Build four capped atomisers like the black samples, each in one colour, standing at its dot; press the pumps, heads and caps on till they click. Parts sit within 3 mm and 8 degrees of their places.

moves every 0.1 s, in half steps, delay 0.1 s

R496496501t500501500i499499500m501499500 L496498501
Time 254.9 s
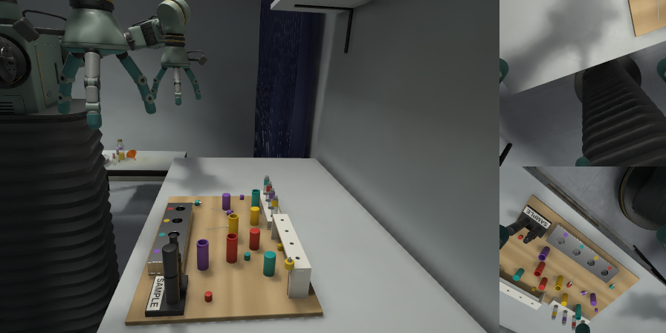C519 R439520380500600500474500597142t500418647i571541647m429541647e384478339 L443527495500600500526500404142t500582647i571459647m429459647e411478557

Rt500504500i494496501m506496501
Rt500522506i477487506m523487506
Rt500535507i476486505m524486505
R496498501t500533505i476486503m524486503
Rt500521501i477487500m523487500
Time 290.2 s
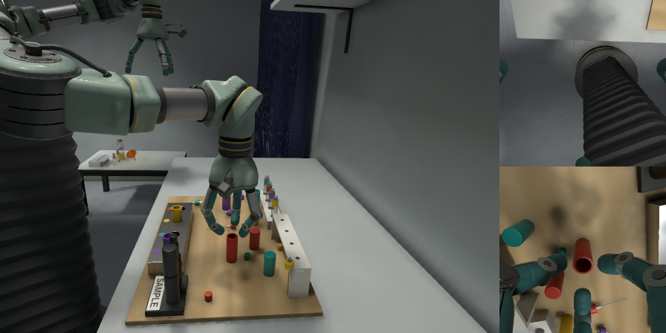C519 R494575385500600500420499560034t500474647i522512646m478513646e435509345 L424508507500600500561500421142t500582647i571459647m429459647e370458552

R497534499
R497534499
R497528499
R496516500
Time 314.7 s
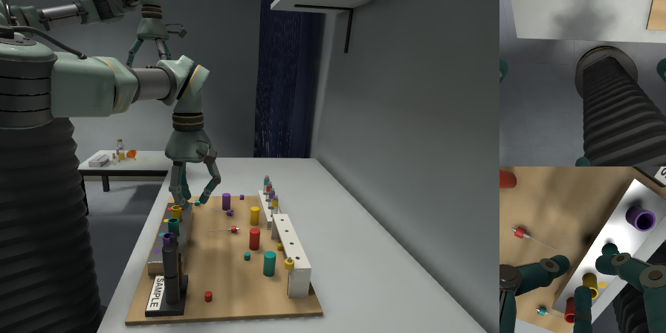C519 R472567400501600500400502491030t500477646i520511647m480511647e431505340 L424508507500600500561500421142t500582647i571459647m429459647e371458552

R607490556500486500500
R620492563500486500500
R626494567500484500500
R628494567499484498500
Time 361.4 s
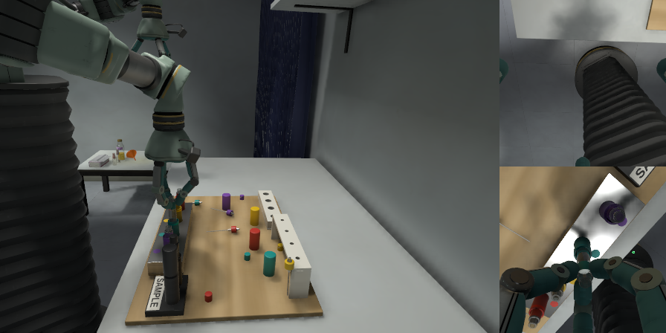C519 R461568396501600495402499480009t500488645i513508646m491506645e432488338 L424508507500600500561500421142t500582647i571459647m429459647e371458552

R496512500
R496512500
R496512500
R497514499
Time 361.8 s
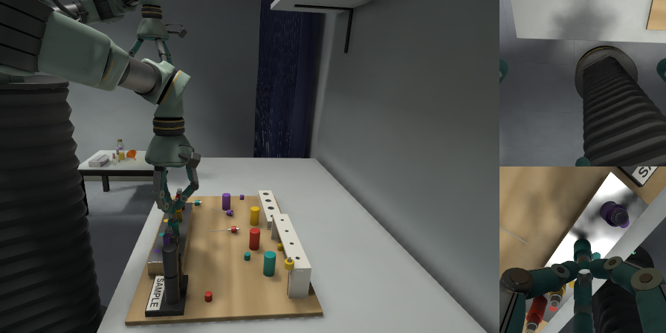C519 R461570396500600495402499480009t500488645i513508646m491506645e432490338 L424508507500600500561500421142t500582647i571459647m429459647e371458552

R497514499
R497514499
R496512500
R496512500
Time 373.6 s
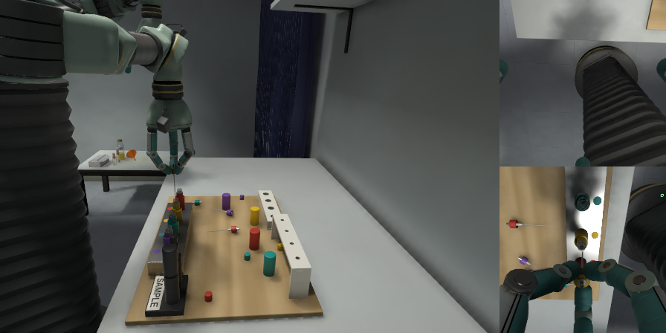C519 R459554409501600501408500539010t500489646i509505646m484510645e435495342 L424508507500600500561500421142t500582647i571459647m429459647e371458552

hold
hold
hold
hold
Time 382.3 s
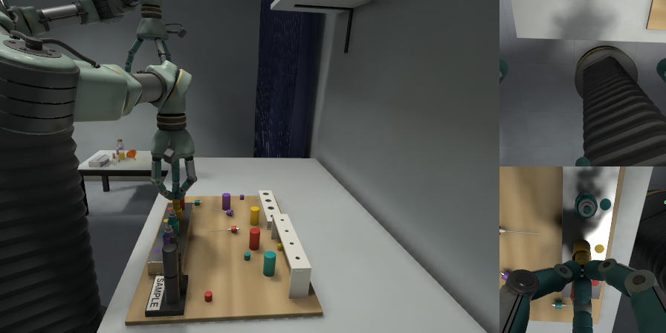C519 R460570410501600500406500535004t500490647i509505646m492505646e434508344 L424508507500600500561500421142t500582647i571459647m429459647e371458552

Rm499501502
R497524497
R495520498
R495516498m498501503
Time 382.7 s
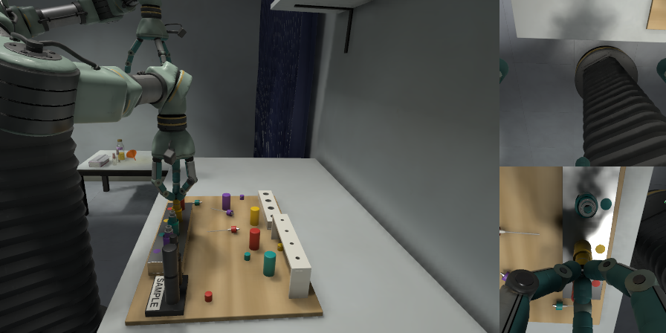C519 R460570411501600500407501536004t500489647i509504646m492505645e434508345 L424508507500600500561500421142t500582647i571459647m429459647e371458552

R495512498i499502501
R495506498i499502502m498502503
R497502497m497502503
R497500497i499502501
Ri500502501
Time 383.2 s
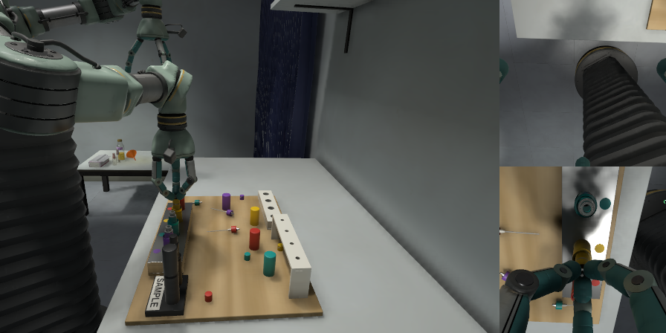C519 R460570411500600500407500536004t500489647i509505647m492505646e435508345 L424508507500600500561500421142t500582647i571459647m429459647e371458552

hold
Ri500502500
hold
Rm497501502
hold
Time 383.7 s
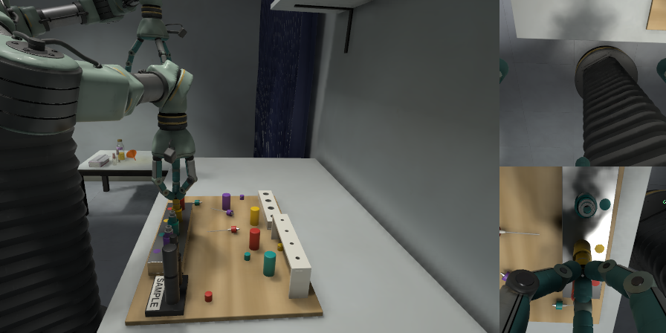C519 R460570410500600500407500536005t500490647i509506647m492505647e435508345 L424508507500600500561500421142t500582647i571459647m429459647e371458552

Rt500494500i506503500m491505502
R495500498t500489500i510505500m484509501
R496498500t500490500i510504500m483510501
R496496500m485509501
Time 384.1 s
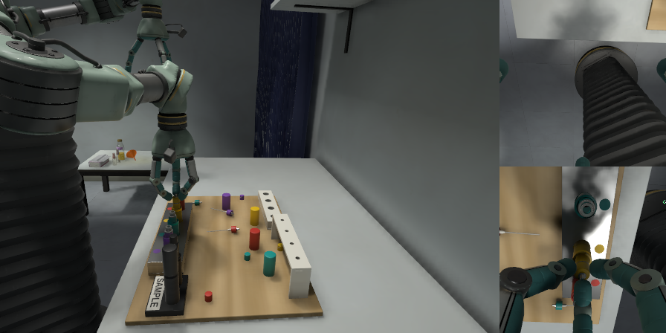C519 R460570410500600500407500536021t500482647i515510647m483510647e435508345 L424508507500600500561500421142t500582647i571459647m429459647e371458552

R496486500m498501499
R496472500t500499500m504498499
R504460505500490500500m506497499
R519458516500470500500
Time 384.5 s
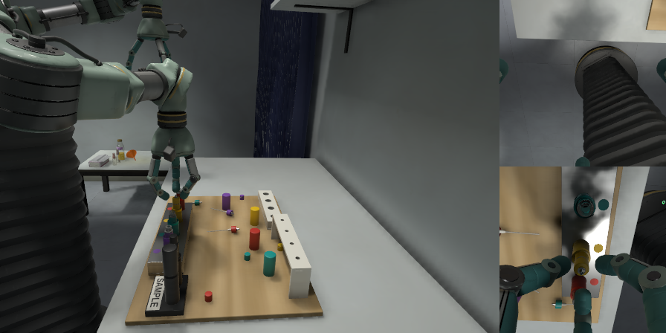C519 R460568410500600499407500536030t500478647i519511647m478513647e435507345 L424508507500600500561500421142t500582647i571459647m429459647e371458552

R537468529500450500500m502499500
R549492539500434500500m501499500
R557516542502424499500
R558534546502420499500e517584573
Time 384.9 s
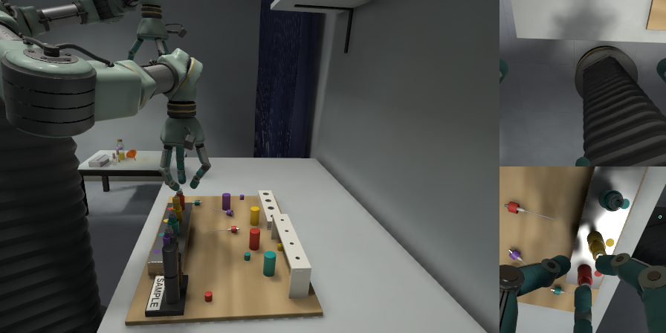C519 R465564414500600499401500511028t500478647i519511647m481511647e438509349 L424508507500600500561500421142t500582647i571459647m429459647e371458552

R560544545499420498500e512588577
R558548546499420498500e510588582
R558550546499418498500
R558550546499418498500
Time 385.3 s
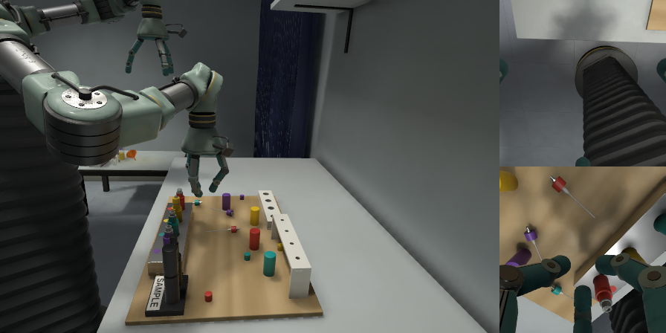C519 R475571421500600500405500470028t500478647i519511647m481511647e440521359 L424508507500600500561500421142t500582647i571459647m429459647e371458552

R558550544500418500500
R558550544500420500500
R552546540502426499500
R541536534501440497500e499546575
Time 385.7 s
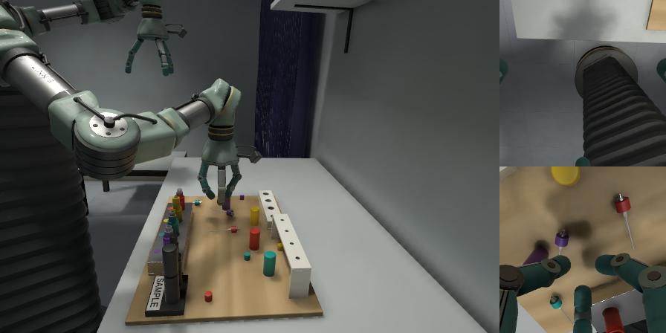C519 R485580428499600500426499433028t500478647i519511647m481511647e441532372 L424508507500600500561500421142t500582647i571459647m429459647e371458552

R528524523501458497500e498532556
Re497520537
R505504507499488498500
R499498503
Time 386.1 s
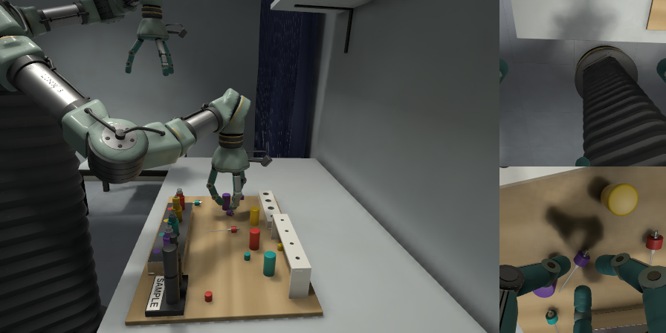C519 R490584431500600500443500418028t500478647i519511647m481511647e441537381 L424508507500600500561500421142t500582647i571459647m429459647e371458552

hold
hold
R497502499500502500500
R497510499
R497524499
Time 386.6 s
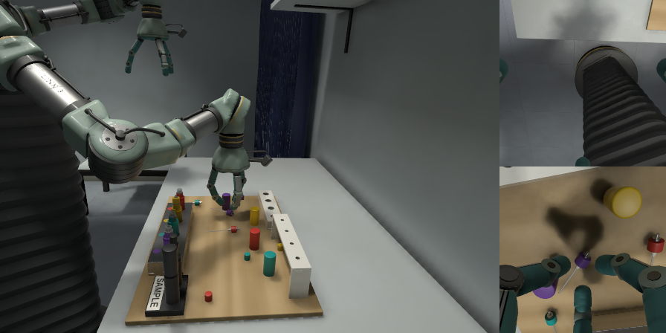C519 R490584432500600500444500417028t500478647i519511647m481511647e441538382 L424508507500600500561500421142t500582647i571459647m429459647e371458552

R496534500500502500500
R496534500
R496528500
hold
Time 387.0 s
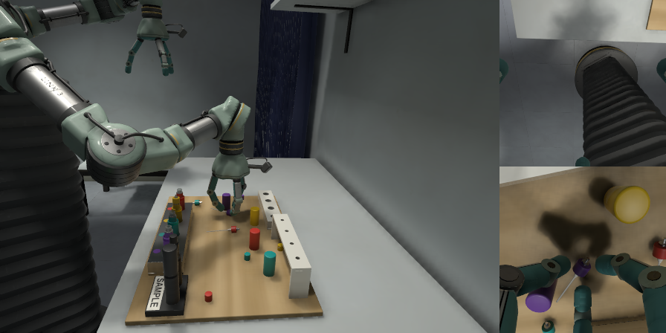C519 R490589431500600500443500418028t500478647i519511647m481511647e439540383 L424508507500600500561500421142t500582647i571459647m429459647e371458552

hold
R498500501
hold
hold
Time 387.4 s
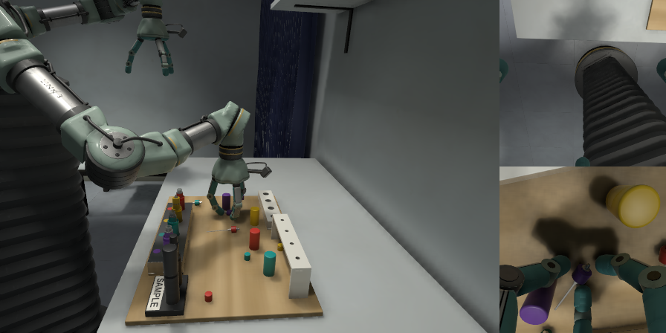C519 R490591431500600500443500418028t500478647i519511647m481511647e439541383 L424508507500600500561500421142t500582647i571459647m429459647e371458552

hold
Rt500504500i495497500m504498500
R496496500t500505500m504497500
Rt500505500i494497499m504497500
Rt500505500i494497499m505497500
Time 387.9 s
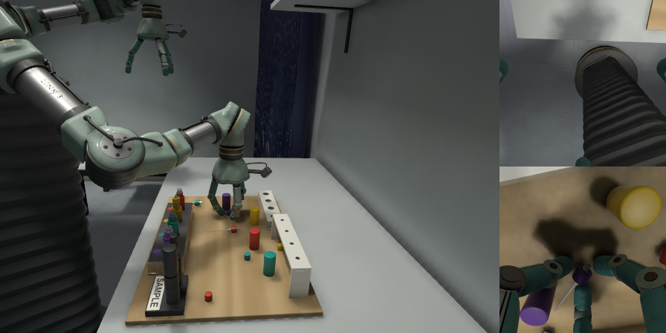C519 R490591432500600500443500418022t500481647i516510647m483510647e439541383 L424508507500600500561500421142t500582647i571459647m429459647e371458552

Rt500505500i495497500m505498500
Rt500501500i500499500m505497500
Rt500504498i495497497m505497497
Rt500510495i487492492m512493493
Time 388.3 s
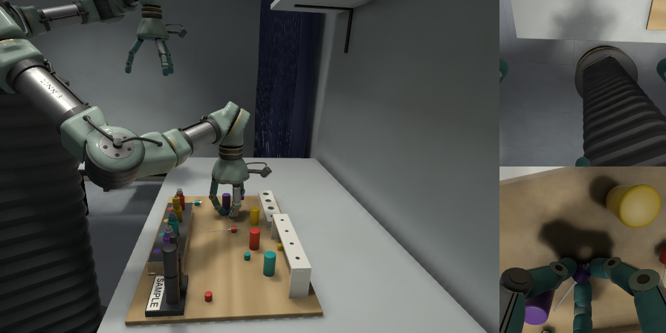C519 R490591431500600500443500418015t500484647i513508648m487508648e439541383 L424508507500600500561500421142t500582647i571459647m429459647e371458552

Rt500515492i482489488m517490488
hold
R496494500499500498500i484490490m515491490
R494484496500498496500
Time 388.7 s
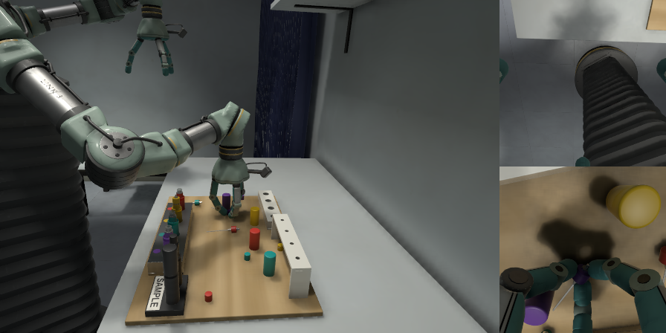C519 R490591431500600500443500418011t500486646i511507646m489506646e439541383 L424508507500600500561500421142t500582647i571459647m429459647e371458552

R493468488502494489500
R486448469505486474500
R478430448508476460500e460494402
R470418432510468447500e440494375
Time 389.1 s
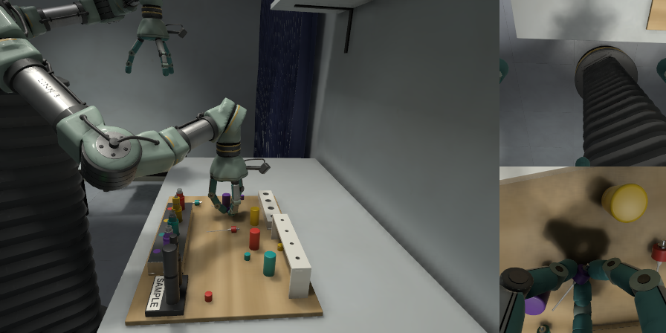C519 R489588430505600501445503416011t500486646i511507646m488506646e438540379 L424508507500600500561500421142t500582647i571459647m429459647e371458552

R467412425509464439500e423492367
R466410421507464433500t500515492i483488488m517490489e409488368
R466410423504464432500t500516492i482487488m518490489
R466412421500466432500e391468372
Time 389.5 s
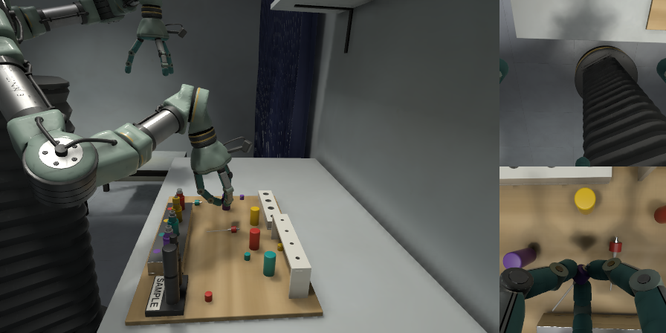C519 R486576419533594509464521409011t500486646i511507646m488506646e427539359 L424508507500600500561500421142t500582647i571459647m429459647e371458552

R466418423497466430500e380466381
R465428426494472434500e379458390
R463440431492476439500e389436395
R460450434490478442500e396414401
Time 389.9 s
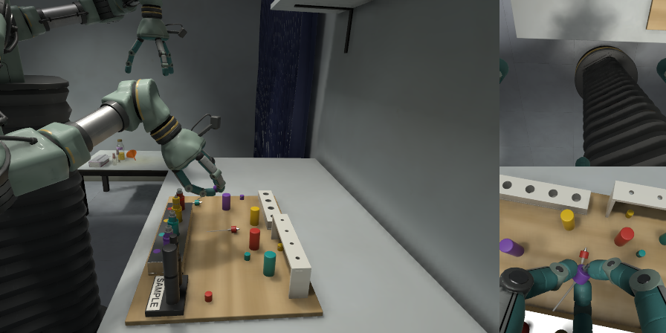C519 R482563408562577517490529405011t500486646i511507646m489507646e409535340 L424508507500600500561500421142t500582647i571459647m429459647e371458552

R453458432489478438500e386408409
R446464431488478436500e364426425
R438470427487480432500e341456449
R433476425484482431500e320492477
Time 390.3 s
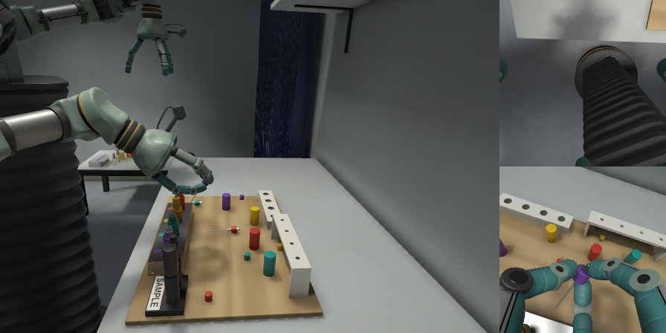C519 R477556397581554521509525403011t500486646i511507646m489507646e390522326 L424508507500600500561500421142t500582647i571459647m429459647e371458552

R429482426483486434500e304526508
R430488428482490436500e292562545
R439492440485492444500e313580571
R450498453488496457500e351578581
